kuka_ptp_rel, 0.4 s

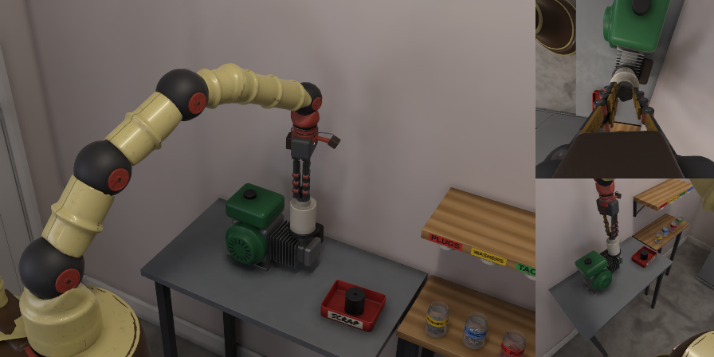R joints 1 42 15 61 0 62 -118, 782 -9 298, 0 0 -100, 89 46 0, 29. Torso joints 331. Camera -454 -1113 1483, 58 58 -57, 70 -71 -1

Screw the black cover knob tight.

PTP_REL {A1 -0.03, A2 -0.22, A3 0.13, A4 0.20, A5 0.01, A6 -0.24, A7 8.78}
GRIP(19.5)
